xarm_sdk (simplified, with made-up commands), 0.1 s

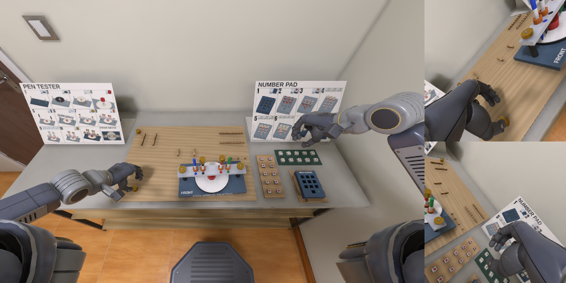R 439 -293 261, 0 0 -100, 93 38 0, 18, tips 15 30 124, 24 64 125, 6 63 126, -10 41 66, -22 39 59. L 374 308 73, 0 1 -100, -94 34 0, 34, tips 15 -22 124, 24 -71 126, 7 -71 125, -10 -40 66, -21 -39 60. Base. Head 0 52. Camera 108 0 676, 62 0 -79, 0 -100 0
right.set_servo_cartesian([439.3, -293.0, 260.8, -179.9, -0.2, 112.1])
right.set_gripper_position(160)
right.move_thumb(14.9, 30.4, 124.1)
right.move_index(24.2, 63.6, 125.3)
right.move_middle(6.2, 63.3, 125.7)
right.move_ring(-9.6, 40.7, 65.5)
right.move_little(-21.7, 39.4, 59.3)
left.set_servo_cartesian([373.9, 308.5, 73.3, 179.9, 0.4, -110.0])
left.set_gripper_position(300)
left.move_thumb(15.0, -22.4, 124.0)
left.move_index(23.8, -71.2, 125.8)
left.move_middle(6.7, -71.4, 125.1)
left.move_ring(-9.9, -40.1, 66.3)
left.move_little(-21.1, -39.1, 59.9)
base.move(0.0, 0.0, 0.0)
head.move(0.0, 51.7)

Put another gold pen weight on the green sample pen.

right.set_servo_cartesian([439.1, -293.3, 260.9, -179.9, -0.1, 112.1])
right.set_gripper_position(157)
right.move_thumb(15.0, 30.3, 124.1)
right.move_middle(6.2, 62.5, 125.8)
right.move_ring(-9.7, 40.6, 64.7)
right.move_little(-21.4, 39.4, 58.7)
left.set_servo_cartesian([370.9, 325.6, 59.7, 179.9, 0.4, -109.9])
left.set_gripper_position(301)
left.move_thumb(15.1, -22.3, 124.0)
left.move_index(23.7, -71.3, 125.7)
left.move_ring(-9.9, -40.1, 65.7)
left.move_little(-21.7, -39.0, 59.1)
